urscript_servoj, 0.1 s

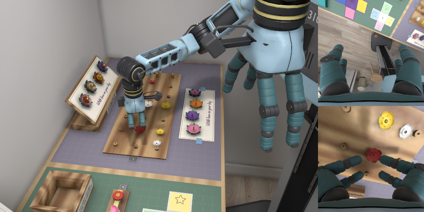R joints 25 34 -37 89 -138 92 123, 468 -241 31, -1 0 -100, 6 100 0, 30, tips 19 -23 109, 19 23 109, -19 23 109, -19 -23 109. L joints 140 63 -104 124 -54 103 -28, 330 220 440, 0 0 -100, 0 -100 0, 112, tips 19 66 131, 19 -66 131, -19 -66 131, -19 66 131. Torso joints 786. Base. Camera 534 523 715, -15 -77 -62, -98 20 -2
servoj([0.4430, 0.5868, -0.6381, 1.5521, -2.4157, 1.6083, 2.1409]) # right
rq_move(186) # right
set_thumb([0.019, -0.023, 0.109]) # right
set_index([0.019, 0.023, 0.109]) # right
set_middle([-0.019, 0.023, 0.109]) # right
set_ring([-0.019, -0.023, 0.109]) # right
servoj([2.4472, 1.1019, -1.8238, 2.1678, -0.9482, 1.7949, -0.4842]) # left
rq_move(0) # left
set_thumb([0.019, 0.066, 0.131]) # left
set_index([0.019, -0.066, 0.131]) # left
set_middle([-0.019, -0.066, 0.131]) # left
set_ring([-0.019, 0.066, 0.131]) # left
set_torso([0.786])
set_base([0.000, 0.000, 0.0000])

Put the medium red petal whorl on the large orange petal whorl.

servoj([0.4875, 0.5395, -0.6589, 1.4831, -2.4384, 1.5962, 2.1433]) # right
set_thumb([0.019, -0.023, 0.110]) # right
servoj([2.4483, 1.1028, -1.8228, 2.1698, -0.9457, 1.7950, -0.4822]) # left
set_base([0.000, 0.000, -0.0001])
